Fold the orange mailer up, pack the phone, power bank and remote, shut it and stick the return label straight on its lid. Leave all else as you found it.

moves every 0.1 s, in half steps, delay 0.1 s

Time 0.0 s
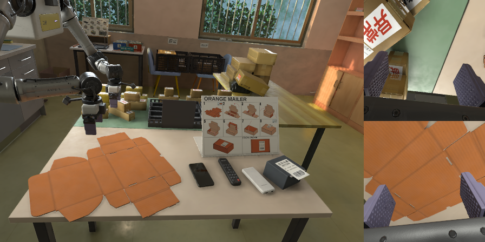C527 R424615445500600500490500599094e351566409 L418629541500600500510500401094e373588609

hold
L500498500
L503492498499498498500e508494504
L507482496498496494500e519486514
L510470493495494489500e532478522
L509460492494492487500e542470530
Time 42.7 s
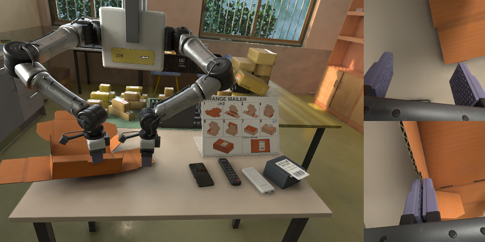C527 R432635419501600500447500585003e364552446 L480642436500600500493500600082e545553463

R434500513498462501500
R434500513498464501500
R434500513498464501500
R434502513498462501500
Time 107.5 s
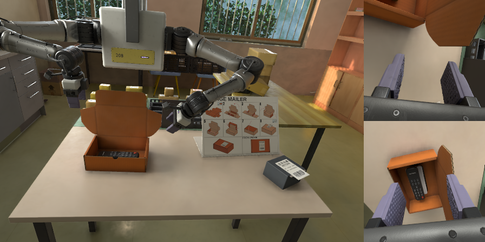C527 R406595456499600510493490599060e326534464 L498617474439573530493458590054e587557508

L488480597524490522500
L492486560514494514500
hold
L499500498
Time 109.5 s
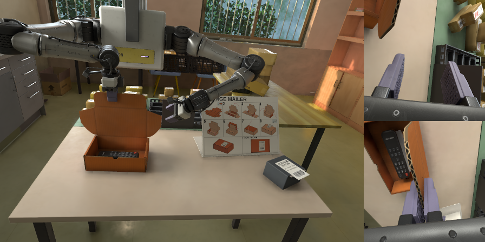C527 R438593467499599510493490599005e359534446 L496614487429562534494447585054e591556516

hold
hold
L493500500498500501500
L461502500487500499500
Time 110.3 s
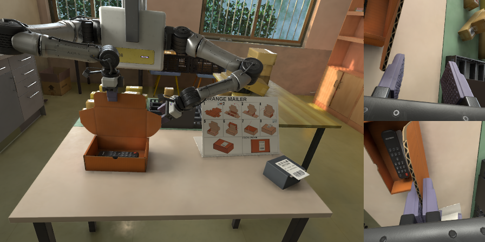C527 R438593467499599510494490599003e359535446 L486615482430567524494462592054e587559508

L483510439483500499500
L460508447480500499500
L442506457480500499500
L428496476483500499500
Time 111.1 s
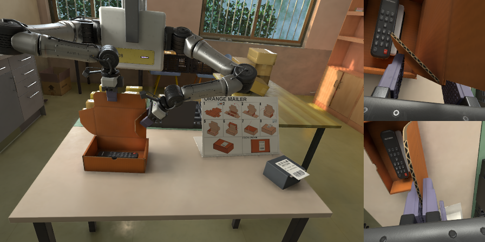C527 R437593467499599511494489599002e359535446 L469614469431573504494488599053e577563493

L501496502
L501498502500502500463
L502500503500502500464
hold
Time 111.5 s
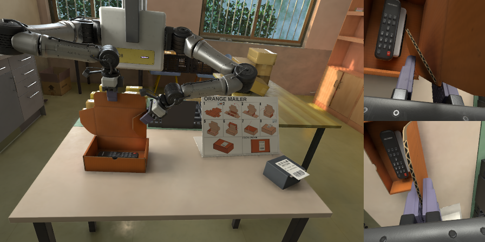C527 R438593467499599511493489599002e359535446 L469614469432573503494490599018e577563493

hold
hold
hold
hold
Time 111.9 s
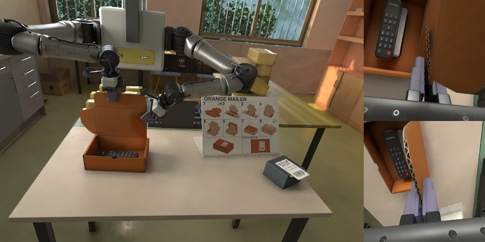C527 R438593467500600510495490599002e359535446 L470614470432573503494490599005e577563493

R498500501500496500518
hold
hold
hold
hold
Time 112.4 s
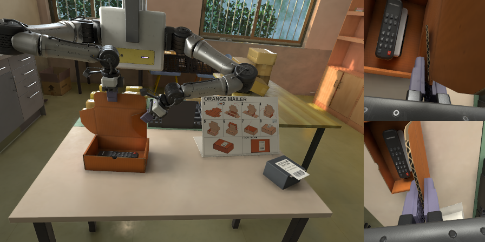C527 R438593467499600510495490599014e359535446 L470614470432573503493490599005e577563493

hold
R494500502502500499534
R460500498505502489500
R422500492507502478500
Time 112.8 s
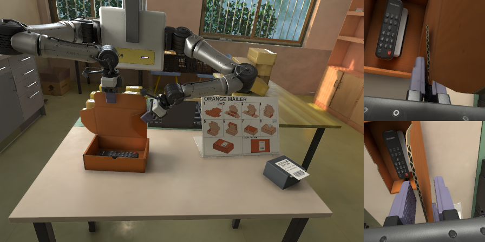C527 R435593467503599511494489599038e353536448 L470614470432573503494490599005e577563493

R401500492508504473500
R403502495510504472500e359514595
R420504503510504472500e383512595
R438506512513506472500
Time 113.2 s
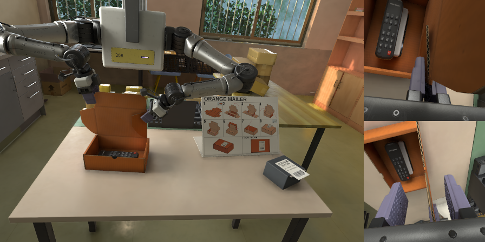C527 R415593465524595518494483598054e323539467 L470614470432573503494490599005e577563493

R458508523515508473500
R472512531517510472500
R480512535519510471500
R481512537520510472500
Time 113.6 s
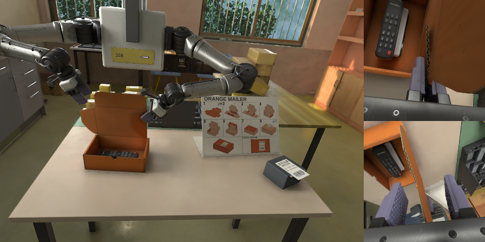C527 R407595472545585527496472596054e309544484 L470614470432573503494490599005e577563493

R481512537520508472500
R480516535517508472500
R481530529513508477500
R487548523510506483500
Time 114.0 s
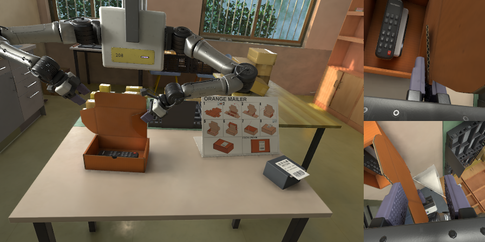C527 R403599479563570534495461592054e302546497 L470614470432573503494490599005e577563493

R494572516508504490500
R498584511
R499556506
R498518501
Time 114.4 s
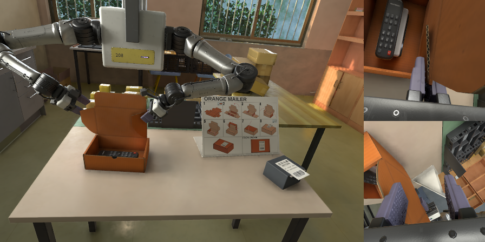C527 R402614482567566535494457590054e303552498 L470614470432573503494490599005e577563493

hold
hold
R500500500
hold
R500502486496500501500
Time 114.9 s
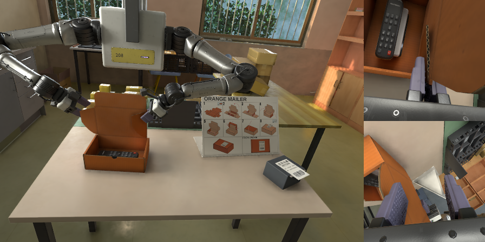C527 R402614482566566535495458590054e303552497 L470614470432573503494490599005e577563493

R499506462490500499500e506496484
R505510446487500499500
R516512441484500498500
R534510446483500499500 L498500501
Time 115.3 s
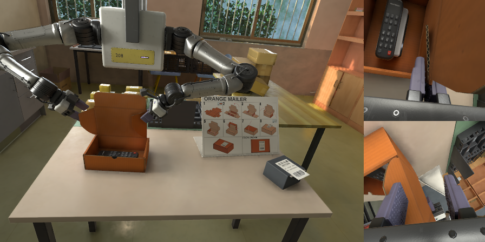C527 R404616472567569529494466594054e306553492 L470614470432573503493490599005e577563493

R555508456481500501500
R569502473480500499500
R574492496481500496500
R558484507482500498460e523500466
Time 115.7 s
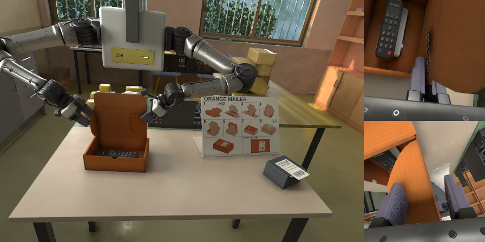C527 R417617466567572519494480598055e313557482 L470614470432573503493490599005e577563493

R527482508482500498460
R503486505486500500460
R498494504493500500500
R498498501497500499460
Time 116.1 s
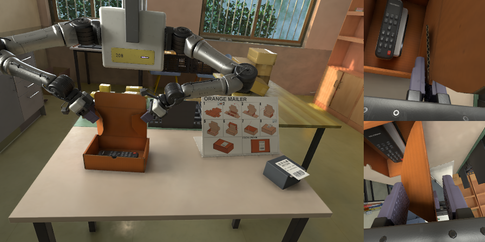C527 R421614467568573511494490599041e314556481 L470614470432573503494490599005e577563493

R501500502500500500467
R499500503500500500468
hold
R501502497500498500500
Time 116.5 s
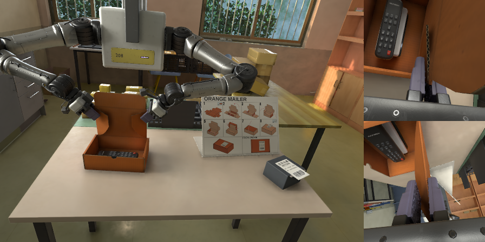C527 R420614467568573511495490599007e314556481 L469614470432573503493490599005e577563493

hold
hold
hold
R503504493507496500500 L501504494508504502500
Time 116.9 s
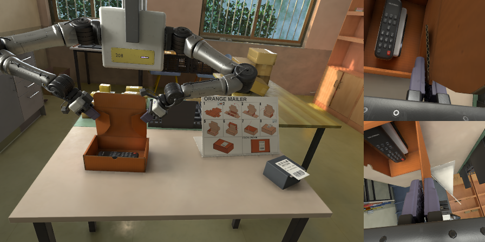C527 R420614467568573511495490599006e314556481 L469614470432573503492489599005e577563493

R502510482522496500500 L502508482523504502500
R503512472532496500500 L502512474533502502500
R504516471533496502500 L503514472533502502500
R503518472533498502500 L504516473533502502500
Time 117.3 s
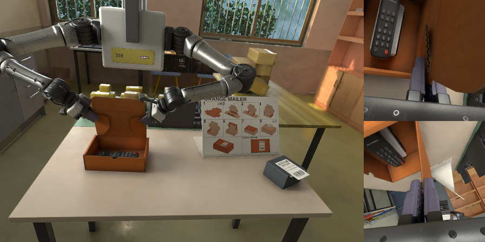C527 R421615461567570526496469595005e317557477 L470615464431570518493469595005e574563489

R504520473533498502500 L504518473533504502500
R504520473532496500500e531518474 L502520474533504502500e473518477
R502522474532496500500 L502522474533502502500e471518478
R503524476532496500500 L503522476533502502500e469524480
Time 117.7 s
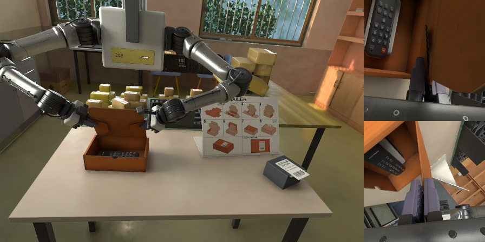C527 R421618455566561544496444583005e324561471 L470618458429561536493444583005e569567485

R503524479532496500500 L502524477531502503500e469526482
R503526479532498500500 L503524479531502503500
R504526481532498500500 L501526480532502505500
R502528482531498499500 L502528482532502505500
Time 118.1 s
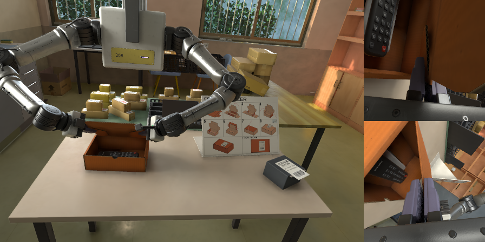C527 R422623450565549558498425566005e331567467 L470623453429549550495425565005e561573481

R503528483531498499500 L502528482532502505500
R502524489523498499500 L501522487525502505500
R501512494511498498500 L501512494
hold
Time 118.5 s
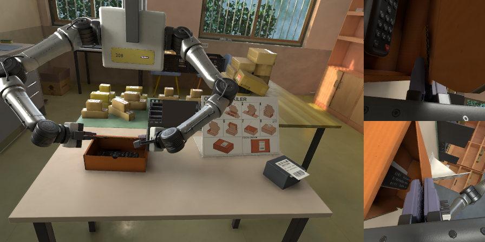C527 R422627447565538566499414551005e337572465 L471627450428538558496414550005e555578479

hold
L500500500500500500500
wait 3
L500500500499500503515
hold
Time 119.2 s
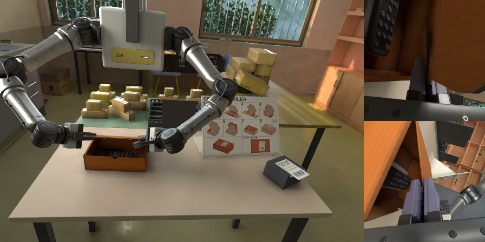C527 R422627447565538566499414551005e337572465 L471627450428538558495414550005e555578479

R501502502
hold
hold
L500500500500500500500
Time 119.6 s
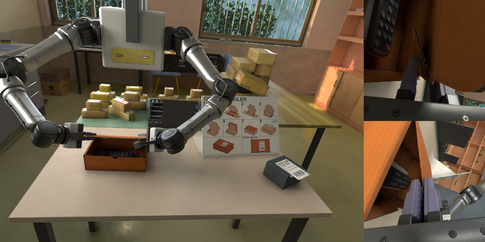C527 R422627447564538566499414551005e337572465 L471627450428538558496414550020e555578479

L502498499500502500533
L524484482498502501500
L548468460497502502500
L549452465492508496500
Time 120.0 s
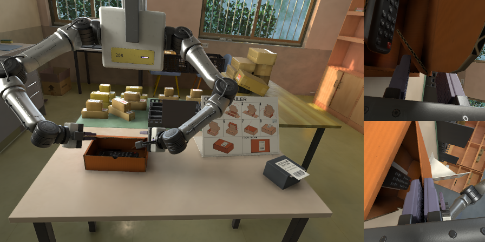C527 R422627447564538566499414551005e338572465 L476624446428538558497414552047e556576479

L527442487488516489500
L507438500484522484500e507444478
L498442504483522482500e501438473
L478454500482522481500e482450466
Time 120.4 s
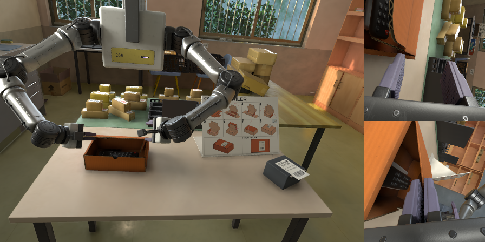C527 R422627447564538566499414551005e338572465 L479611445442552563496421561053e558564474

L459468496484522480500e459462457
L437482492487522477500
L426492487486522476500
L421498486486522476500
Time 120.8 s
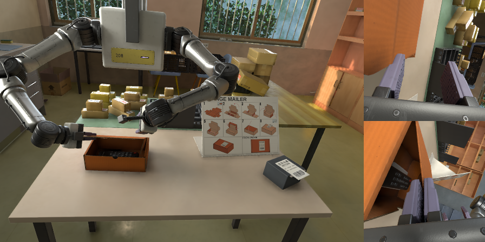C527 R422627447564538566499414551005e338572465 L467606443463567564494429570053e546557464

L420500484486520476500
L420500484486520476500e392468457
L421500483487520477500
L432510478487518480500
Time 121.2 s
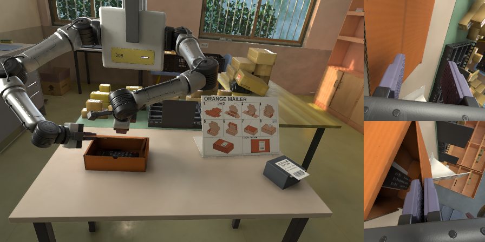C527 R422627447564538566499414551005e338572465 L449606439486578561494438578053e522551455

L447526475489516483500
L469538480
L488544486498502497500
L501548497
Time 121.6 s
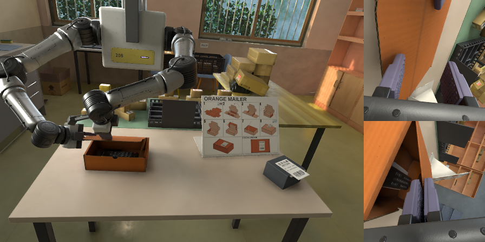C527 R422627447564538566499413550005e338572465 L442613434497582558495442582052e508554453

L501554509
L501560519e497528507
L498562526
L497550536
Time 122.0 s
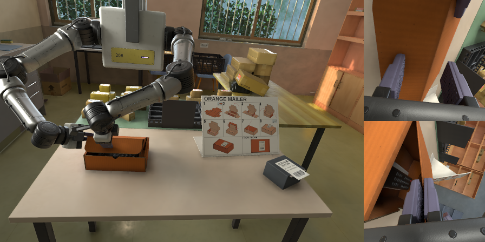C527 R422627447564538567499413550005e338572465 L441624436497582557494443582052e506559455

L498534544
R502504499504498495500 L500526536
R501512494511500495500 L501526516
R501516490517502496500 L503524501
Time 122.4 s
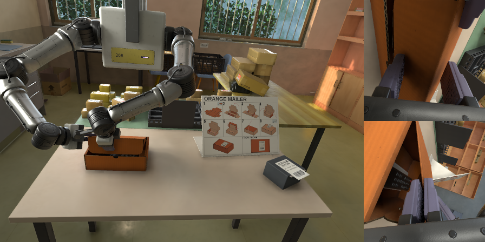C527 R422628447563535569498411546005e340573464 L441629441497582557494443582053e508563456

R501518490517502496517 L502524496
R500512493509502496500 L502518499
hold
hold
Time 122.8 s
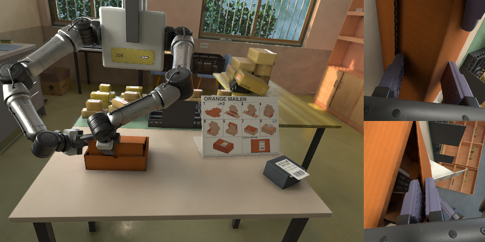C527 R422630446563528572498408538017e343576463 L441633440497582557494443582053e506565456

R501502502499502498500
hold
R497500499500500500518
R475490473e498504504
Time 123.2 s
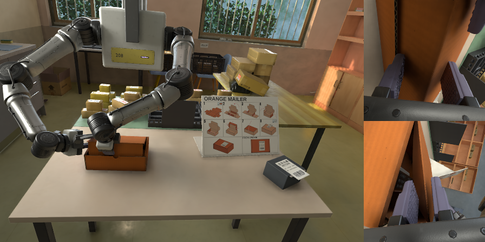C527 R422631446564528571498408538031e343577464 L441633440497582557494443582053e506565456

R449478442e499504503 L501502504
R443474437
R456480452
R477490477
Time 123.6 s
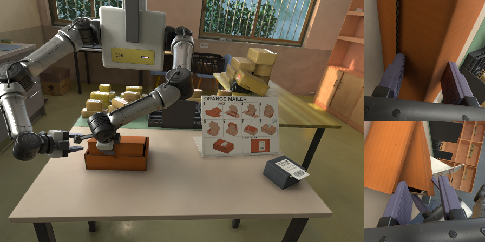C527 R411626434564529571498408539040e343576463 L441633441496582557494443582053e506565456

hold
hold
hold
R500500500
